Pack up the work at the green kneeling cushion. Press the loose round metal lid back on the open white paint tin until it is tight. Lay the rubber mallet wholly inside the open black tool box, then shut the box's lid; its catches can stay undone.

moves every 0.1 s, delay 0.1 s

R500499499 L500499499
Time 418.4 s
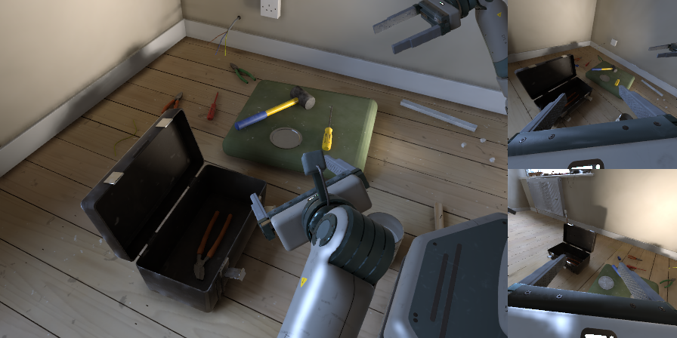C544 R586633508409538485488510599128e690672482 L516628373484551585589469535128e499632246

R494508501500502499500
R485524504500505497500
R476540507501509495500
R469551508501512494500
R466557509501513493500
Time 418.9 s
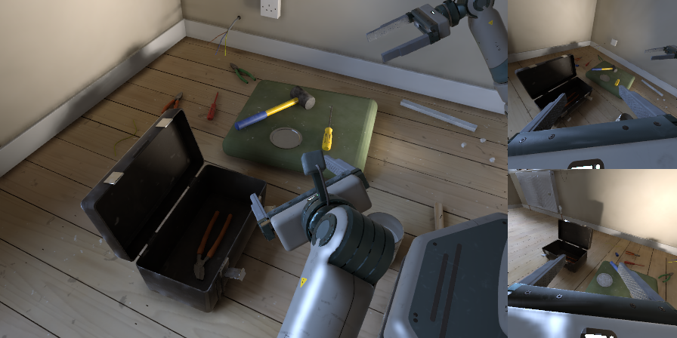C544 R581642509409541491494510599128e690674481 L516628373484551585589469535128e499632245

R465559510501513493500
R465560510501514493500
R464560510501514493500
R464560510501514493500e482519494
R465560510501514493500e476521494
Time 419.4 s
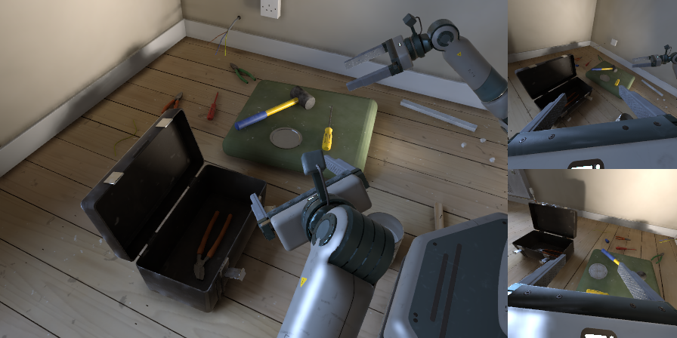C544 R566667514414551508515509599128e688680478 L516628373484551585589469535128e499632246

R465560510501514493500e470524492
R465560510501514493500
R465560510501514493500
R465560510501514493500
R465559510501514493500
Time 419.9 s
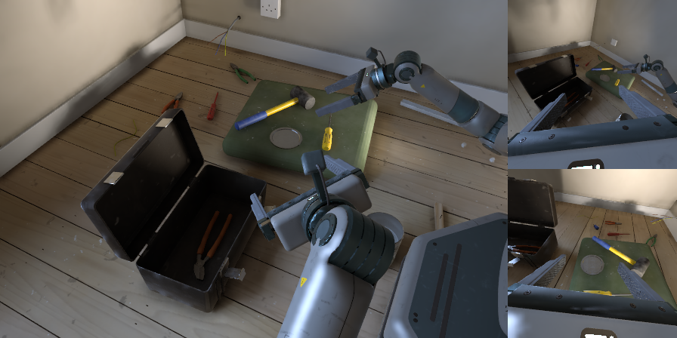C544 R551693518423559525534505594128e676689475 L516628373484551585589469535128e499632246

R465559510501514493500
R468554509501513493500
R472547507500511494500
R481532505500508496500
R489518503
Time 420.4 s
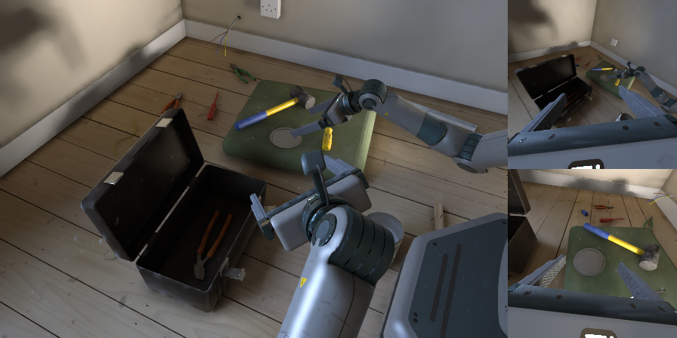C544 R538716522435566538551501586128e657700468 L516628373484551585589469535128e499632245

R496506501
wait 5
R500498500
hold
hold
hold
R489510506
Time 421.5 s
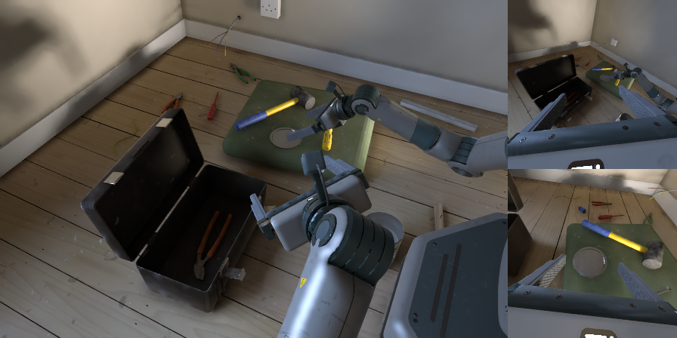C544 R536719523436566539553500585128e653702466 L516628373484551585589469535128e499632245

R479522512
R472532515
R473533514
R481529510
R489523505
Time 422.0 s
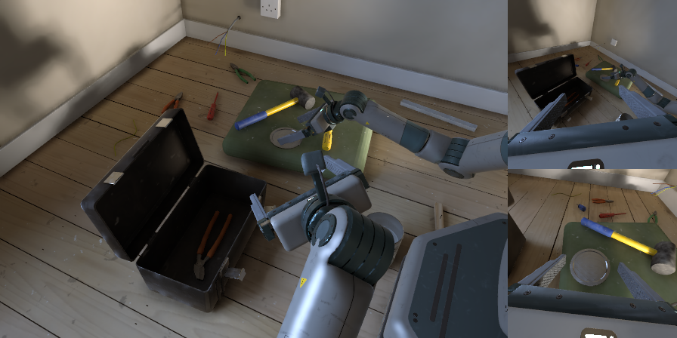C544 R529727527436566539553500585128e646703465 L516628373484551585589469535128e499632245

R495514502
hold
hold
hold
R500500500500500500500
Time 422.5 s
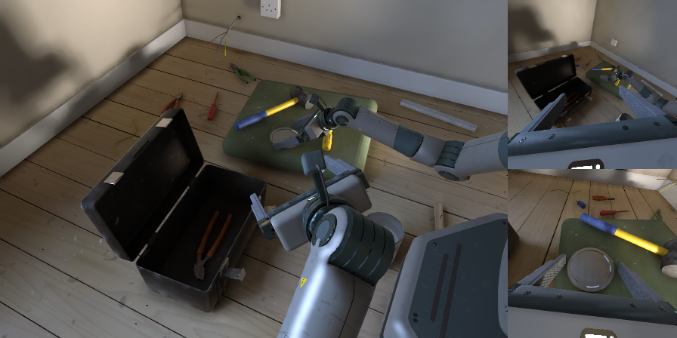C544 R526733528436566540553500585128e643704464 L516628373484551585589469535128e499632245

hold
R500500500500500500460
R500500500500500500490
R500500500500500500490
R500500501500500500490
R500500501500500500490
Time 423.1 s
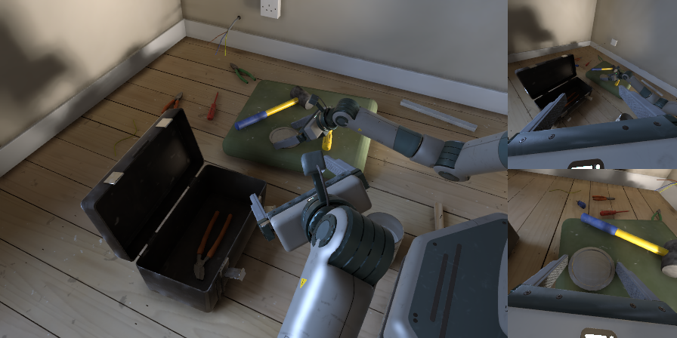C544 R526734528436566540553500585117e643704463 L516628373484551585589469535128e499632245

R501500501500500500490
R501500501500500500490
R501500501500500499490
R502492498
R504477494
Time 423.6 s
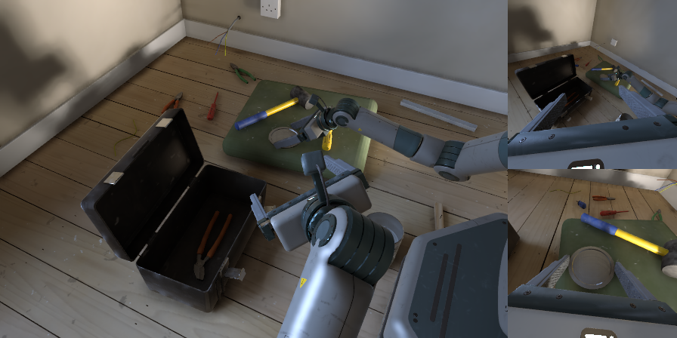C544 R526733528436566540553500585111e643704464 L516628373484551585589469535128e499632245

R509467484500495500500
R515467470500487501500
R521476459500481500500e541492511
R524484451500477500500
R526488448500476500500
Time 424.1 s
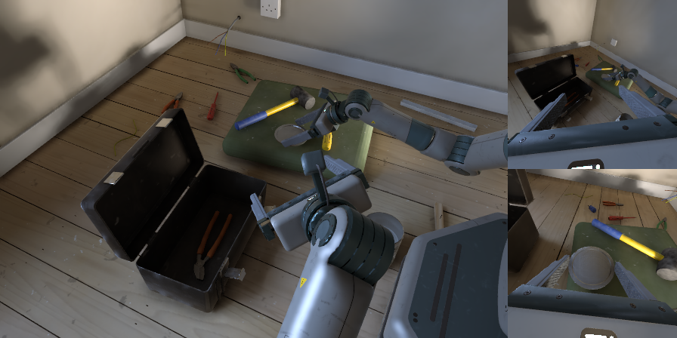C544 R531723518432566531541499591111e651701467 L516628373484551585589469535128e499632245

R527489447499475500500
R527490447499475500500
R528490447499475500500
R528491446499475500500
R529491446499475501500
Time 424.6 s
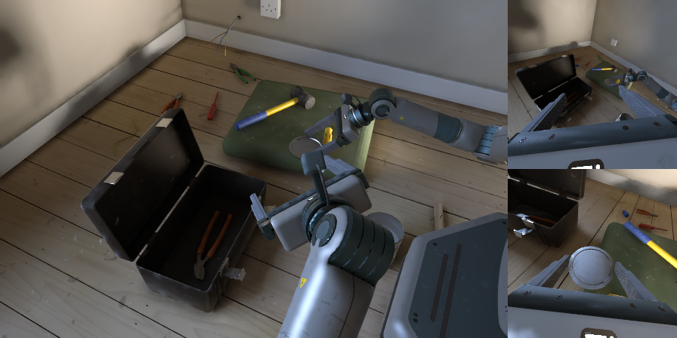C544 R542719496426567506507499600111e670695471 L516628373484551585589469535128e499632245

R529491447499475501500
R529491447500475500500
R529490447500475500500
R530491447500475500500e522482506
R531491447499475500500
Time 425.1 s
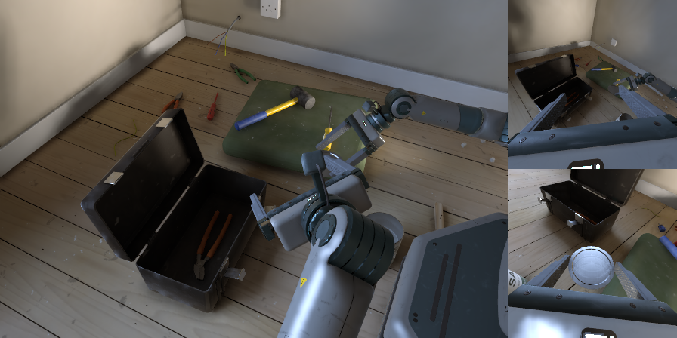C544 R554716474428567480473499596111e684686475 L516628373484551585589469535128e499632245

R531491447499475500500
R531490447499475500500
R532491448499475500500
R532492448499475500500
R532494448500475500500
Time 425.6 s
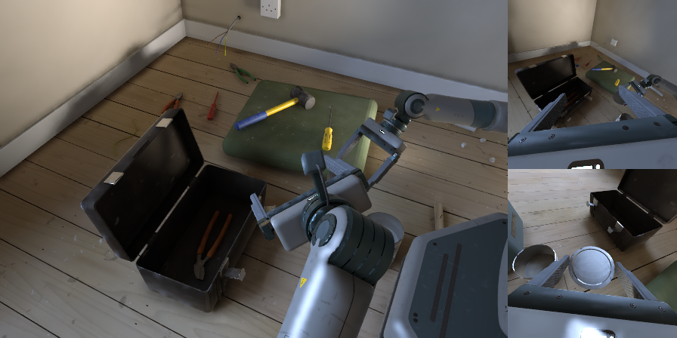C544 R567713453439567457441499581111e691679477 L516628373484551585589469535128e499632246

R531498451500477500500
R528501456500479500500
R522503467499484500500
R513502481
hold
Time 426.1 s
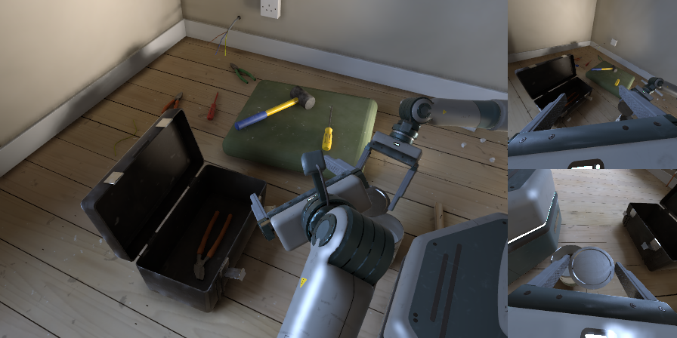C544 R578713435455567441420499560111e693677478 L516628373484551585589469535128e499632246

hold
hold
hold
R506503488
R511506477500499500500
R516510468
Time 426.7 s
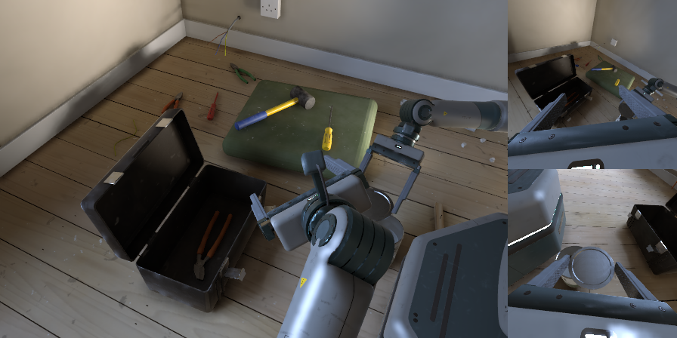C544 R579713432456566440419500559111e693677477 L516628373484551585589469535128e499632246

R517511466
R515513472e513511484
R511514480e510511486
R506514489
R503513495
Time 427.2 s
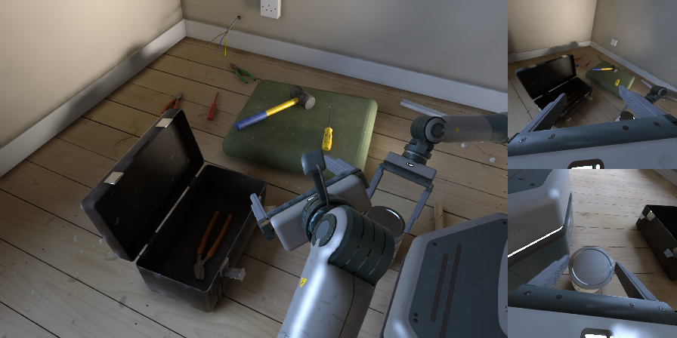C544 R585719420456566439419500558111e698680472 L516628373484551585589469535128e499632245

R501512499
R500511500
R500510500
R501512500
hold
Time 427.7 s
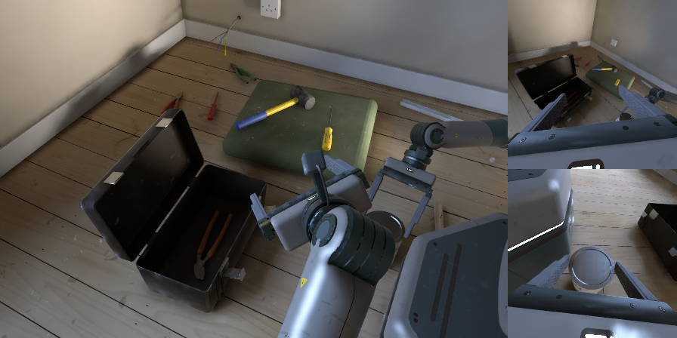C544 R585722420456565439419500558111e699682470 L516628373484550585589469535128e499632246

hold
hold
hold
R500502499
R500497500
R500496500
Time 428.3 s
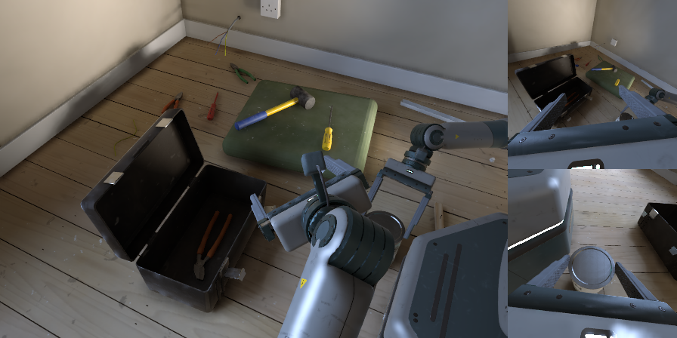C544 R585723420456565439419500559111e700683469 L516628373484551585589469535128e499632245

hold
hold
hold
hold
R500496500
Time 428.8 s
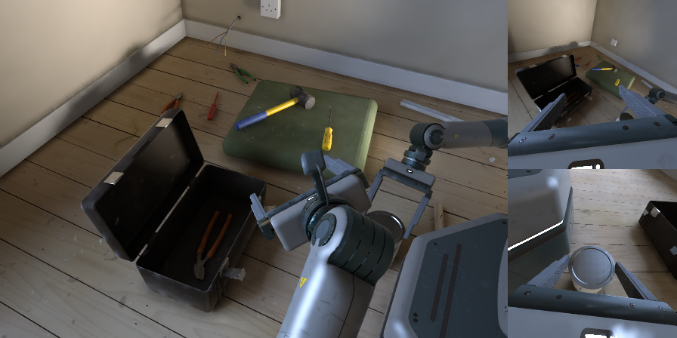C544 R585723420457567439419500558111e699682470 L516628373484551585589469535128e499632246

R500495500
R500493500
R500493500
hold
hold
hold
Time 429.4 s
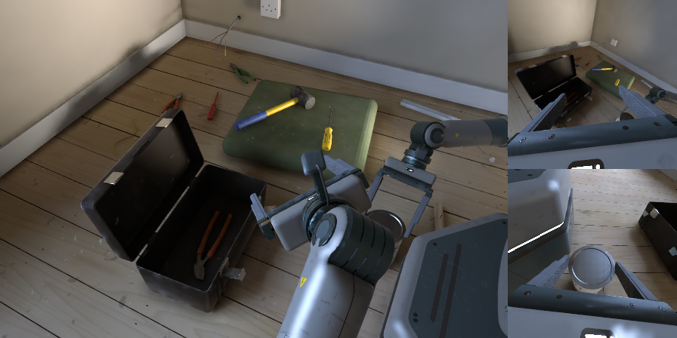C544 R585722419457567439419500558111e698682471 L516628373484551585589469535128e499632246

R500501500
R501505500
R501505500
R501502500500500500517
R500500500500500500500
hold
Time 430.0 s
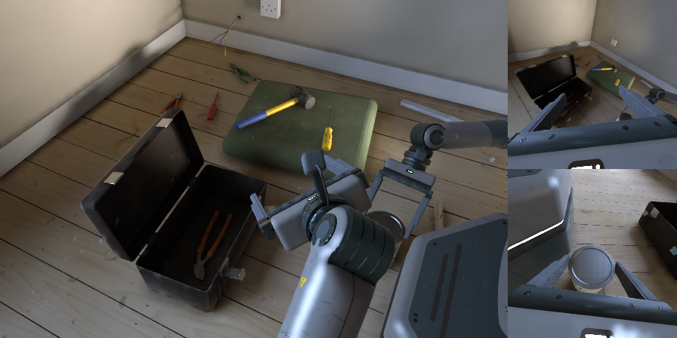C544 R585723419456566439419500558125e699682470 L516628373484551585589469535128e499632246

hold
R501497501
R503483507502501500500
R505468516504502499493
R507458532507504499500
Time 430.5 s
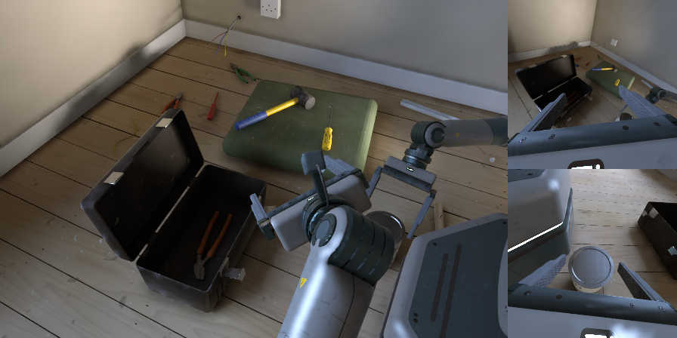C544 R586720421456567440419499559128e699682471 L516628373484551585589469535128e499632246

R508457547510506498494
R506460558512507498500
R502464564513507498494
R497470569513508498500
R493474572513508497495
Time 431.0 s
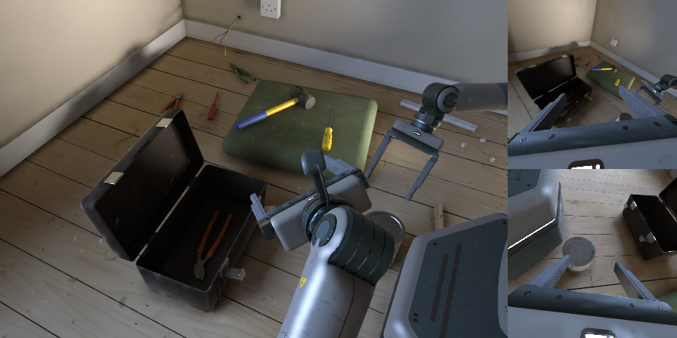C544 R588704442454576455424492565109e703662480 L516628373484551585589469535128e499632246

R489480574513508497500
R485485574514508497494
R481490574514508498500
R478494573514508498494
R479497565512507498500
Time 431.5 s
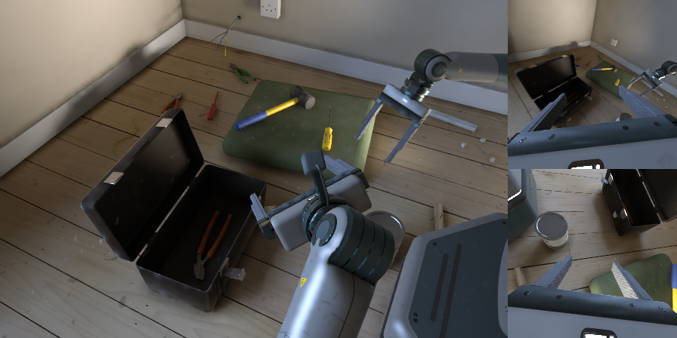C544 R583698473453585475432483571092e700648488 L516628373484551585589469535128e499632246

R481499556511506498500e480474515
R483500550510506499495e480506507
R480503552510506499500e474536502
R476506559511507498494e466547501
R471508565513508498500e457545502
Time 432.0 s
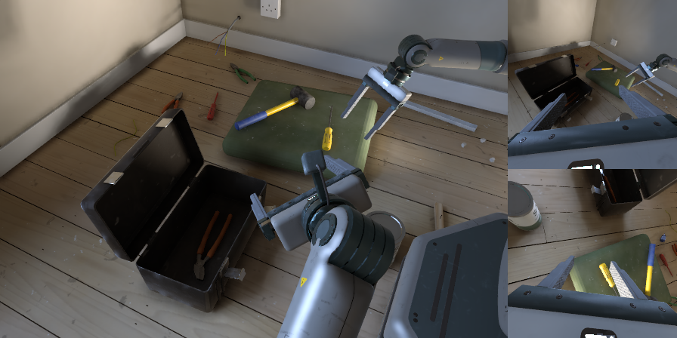C544 R575698497454588492437474573081e691643493 L516628373484551585589469535128e499632246

R468509568514508497495
R466511568514508497500
R466513568514508497494
R465514567515508498500
R465515566515508498494
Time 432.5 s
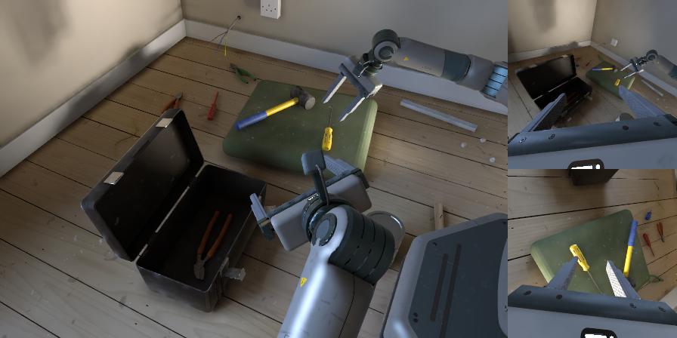C544 R561703525458590513444463574070e672659494 L516628373484551585589469535128e499632246

R464517566515508498500
R464518565515508498495
R463518564515509498500
R463519563515509498497
R466517556513507498500
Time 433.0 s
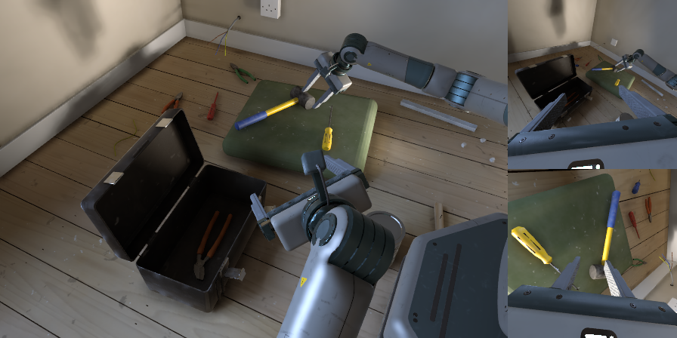C544 R547710552464586535451451572056e649665494 L516628373484551585589469535128e499632246

R472515547511506498500
R481509532508504498500
R490505517
R496501506503501500500
hold
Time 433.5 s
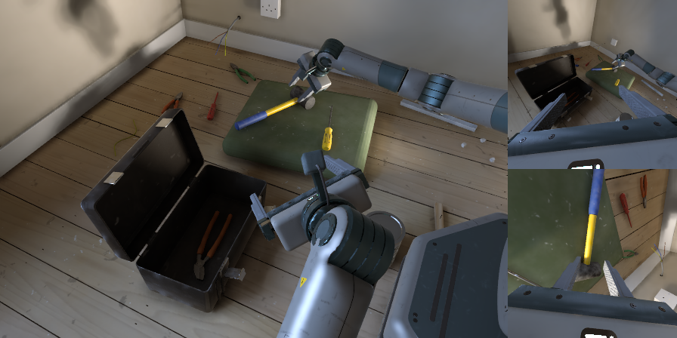C544 R538715568469583547454444569056e630666491 L516628373484551585589469535128e499632246

hold
hold
R498512503501500501488
R497523506501501501481e489511492
R495530508
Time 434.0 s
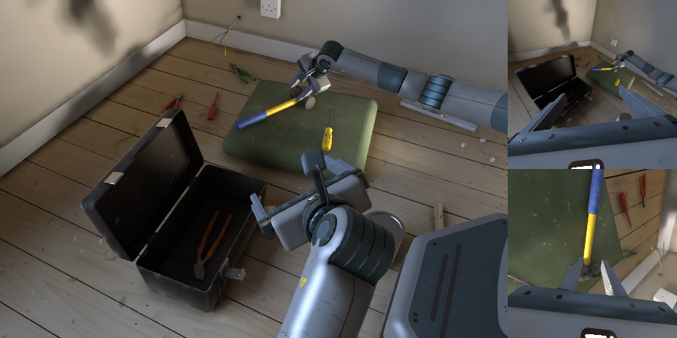C544 R537717569468582548455443568037e630666491 L516628373484551585589469535128e499632246

R495527509
R495522508
R495518508
R495516508
R495514508501500500497
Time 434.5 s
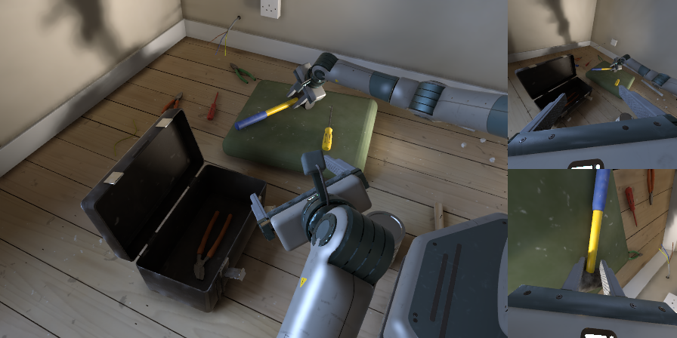C544 R535728572469582548455442569037e624669488 L516628373484551585589469535128e499632246

R496509506
hold
hold
hold
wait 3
R500500500500500500466
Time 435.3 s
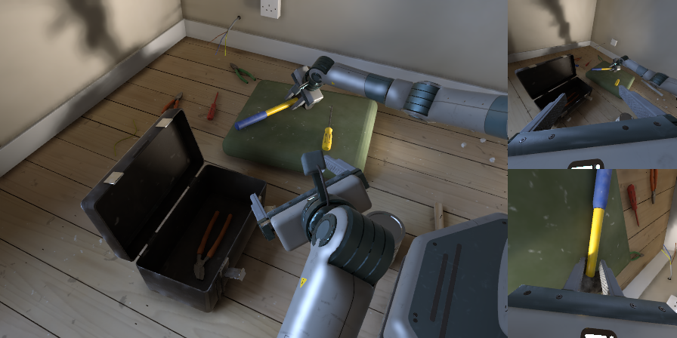C544 R534732574469582549455442568034e619669487 L516628373484551585589469535128e499632245

hold
hold
hold
R501490497
R501474491
R496463480500499501500
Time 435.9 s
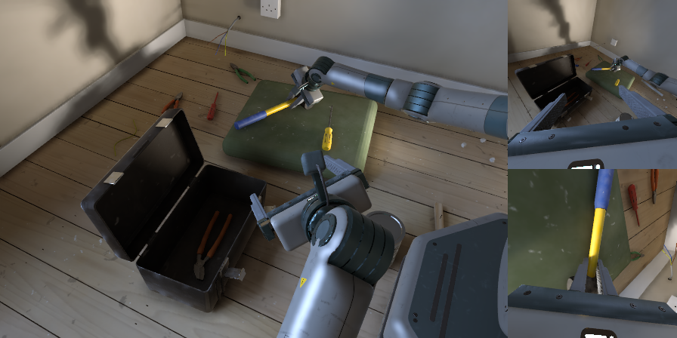C544 R534732574469582549455442568020e619669487 L516628373484551585589469535128e499632245

R487458465499496500500
R477464452498493499500
R470471444498492498500e497504496
R467477440498491498500
R465482439498491499500
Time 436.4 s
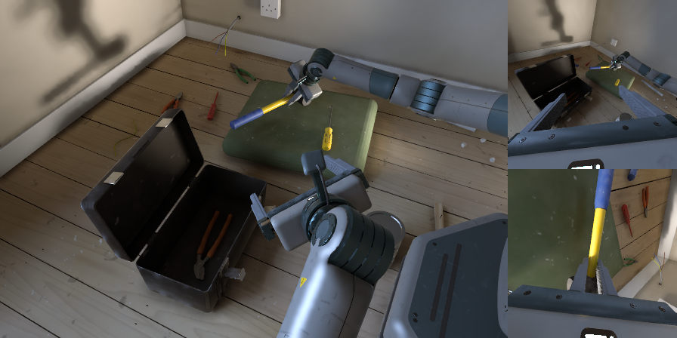C544 R528719560468583546450444566020e624668488 L516628373484551585589469535128e499632245

R465483438498491499500
R464484438498491499500
R464486437498491498500
R464487438498491498500e474504487
R465489438498490498500e472506485
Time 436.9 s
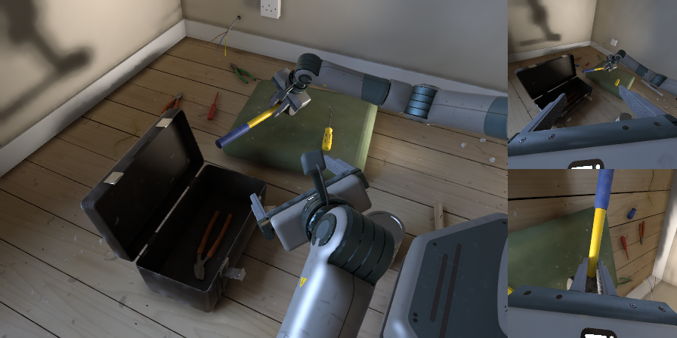C544 R513713535465585539441447561020e618670485 L516628373484551585589469535128e499632246

R465490439498491498500
R465491438498491499500
R465492438498491499500
R466494438498491498500 L501499500
R466495439498491498500e466502477
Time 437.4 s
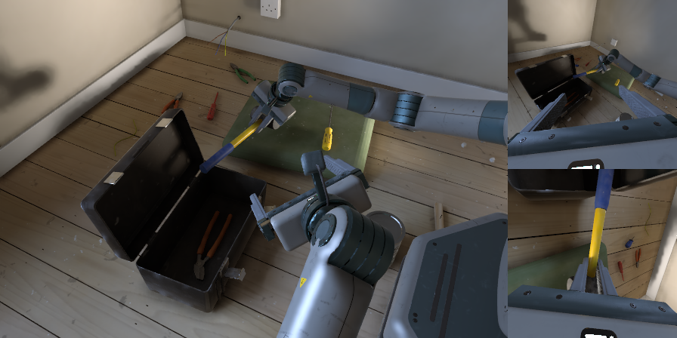C544 R499711509463587532431451554020e606672479 L516628373484551585589469535128e499632246

R466496438497491498500
R466498438497491499500
R465498438498491499500
R465499438498491499500
R466501438498491499500e465499468
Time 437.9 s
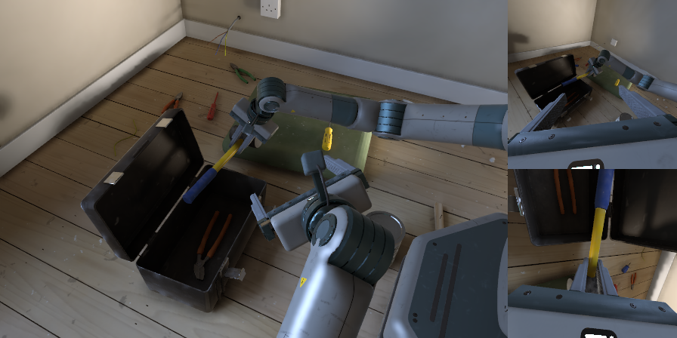C544 R484710484462589525424455546020e591672469 L516628373484551585589469535128e499632246

R467504439498491499500e466499467
R470508444498491499500e470500468
R475512454498492499500e476501472
R483510468
R491505483499497500500
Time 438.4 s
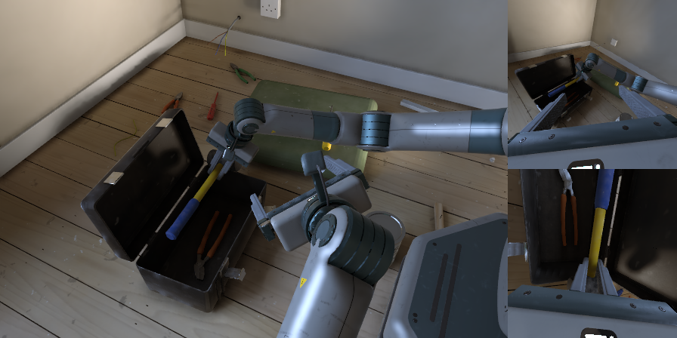C544 R470714460462591517417458537020e578671457 L516628373484551585589469535128e499632246

R497501493
hold
hold
hold
R500513500500500500500
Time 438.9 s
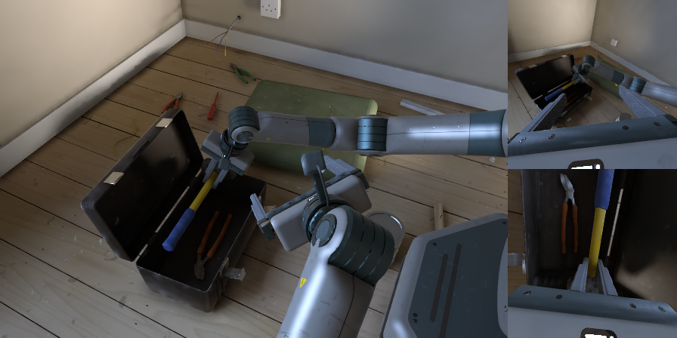C544 R468716455462591516416459535020e576671454 L516628373484551585589469535128e499632246

R500529499e502507497
R501545499e503510497
R501550499
R501552500500500500500
R501550499
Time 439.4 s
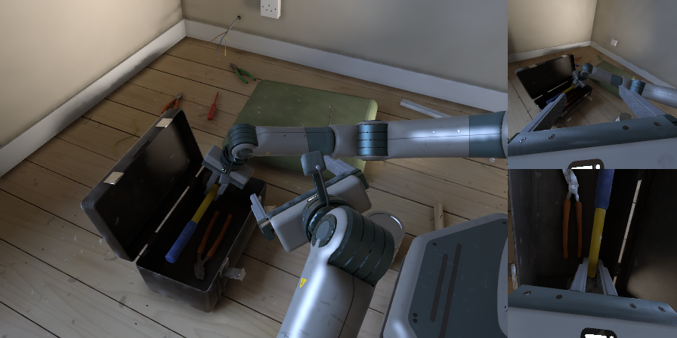C544 R468731455462591516416459535020e577674453 L516628373484551585589469535128e499632246

R501542500
R501532500
R500522500
R500515500
R501509500
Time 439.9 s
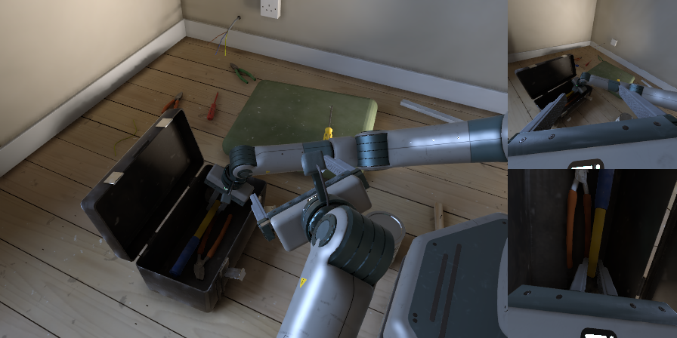C544 R468747455463591516416459535020e578679448 L516628373484551585589469535128e499632246

hold
hold
hold
R500499500500500500518
hold
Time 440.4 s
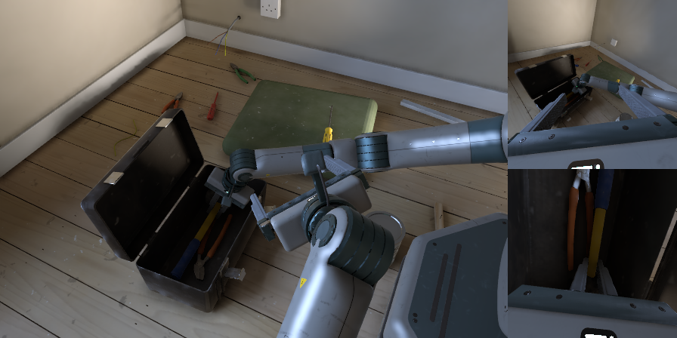C544 R468749455463591516416459535021e578680448 L516628373484550585589469535128e499632246

hold
hold
R501497499
R503483499
R505465498
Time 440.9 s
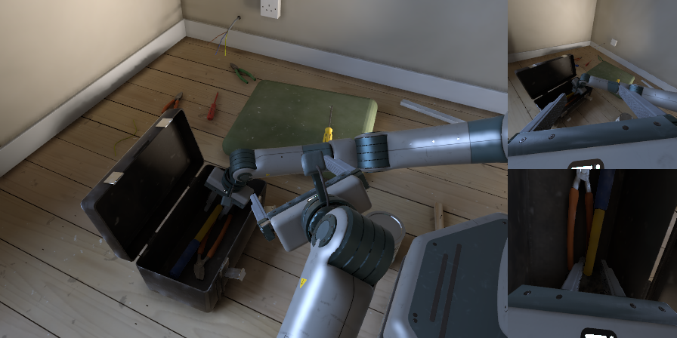C544 R468749455463591516416459535038e577680447 L516628373484550585589469535128e499632246

R505447499e503489516
R503437500500500500506e500484516
R502433506500500502500e500482518
R500432511501500504510
R500433517502500507500
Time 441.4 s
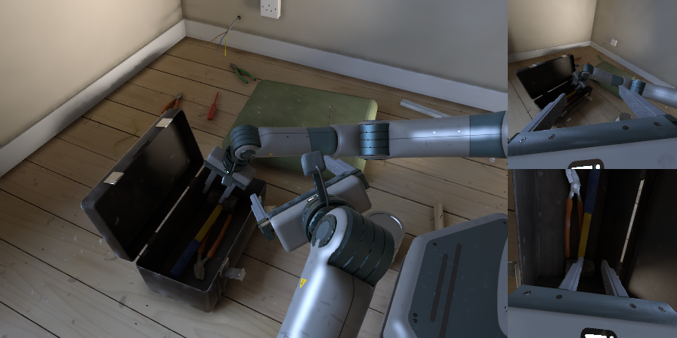C544 R469726455461591517416458535054e579675454 L516628373484550585589469535128e499632246

R499433522503500509511
R498434526504500510500
R497434528505500511510e508482521
R494435529505500511500e506481518
R490436530504500511511e502480515
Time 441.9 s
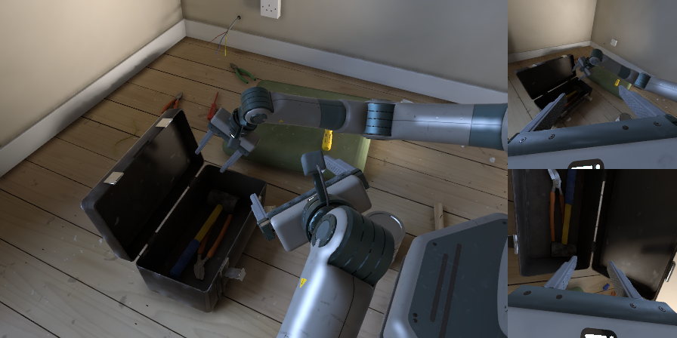C544 R468699465450584521423445532075e582667464 L516628373484550585589469535128e499632246

R482439530504500511500
R474444531504500511510
R461459528505500511500
R451477525505500511500
R450499520
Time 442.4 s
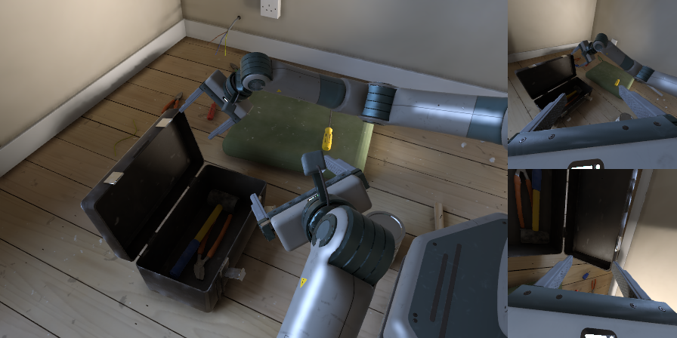C544 R458677478438574526432432528096e580657468 L516628373484551585589469535128e499632246

R455514517
R461525515
R465530513
R469530512
R474528510
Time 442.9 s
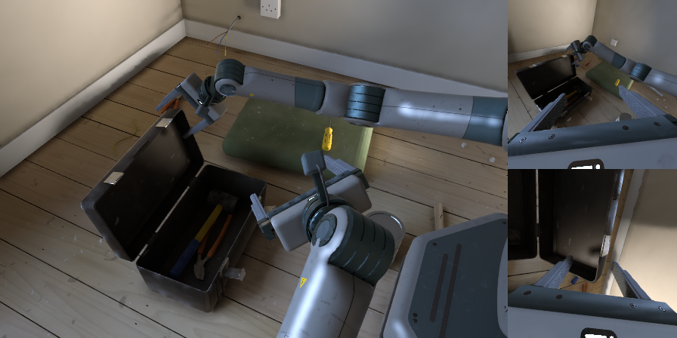C544 R440684485434570527435429527096e569650458 L516628373484551585589469535128e499632246

R484518506
R493510503
R498503501
R500501500
hold
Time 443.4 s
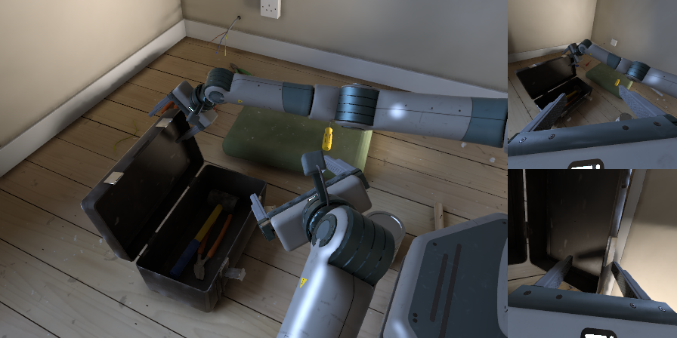C544 R434690487434570528435429527096e562646450 L516628373484551585589469535128e499632246

hold
hold
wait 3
R507499497500500501494
R514497495500500501490e518515519
R526492491e529521531
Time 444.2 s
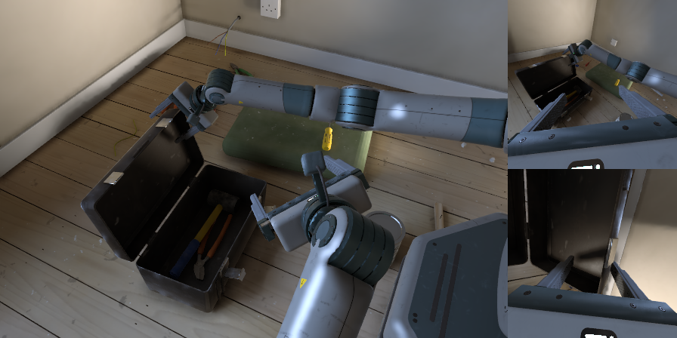C544 R435690486434570528436428527086e562647451 L516628373484550585589469535128e499632246

R535485486500500501486
R546480481
R554485478499500499486
R560487476
R563494475
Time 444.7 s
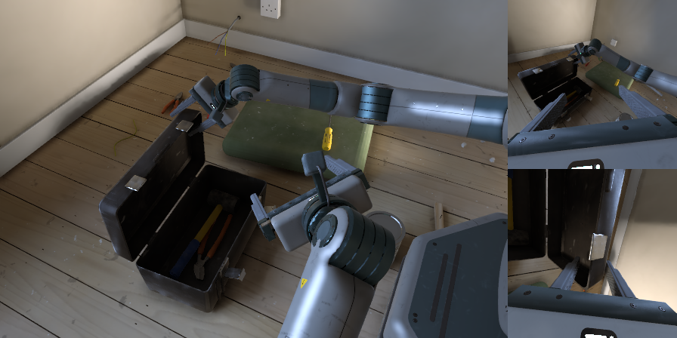C544 R451681480432568529438426526061e577655466 L516628373484550585589469535128e499632245

R564496474498500497500
R564498474498500496500e538517522
R561508475498499496500e535518517
R557522477498499495506e534522512
R550534480498500495500
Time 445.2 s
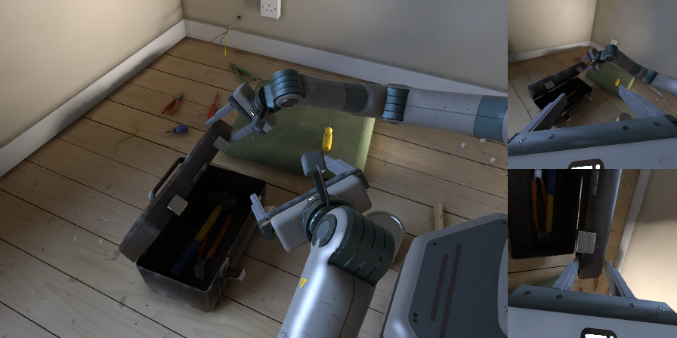C544 R477682469435571527435429527060e594663477 L516628373484550585589469535128e499632246

R543541483498500495510
R536545486498500495500
R529546489498500495512
R522546491498500496500
R515544494498500496519
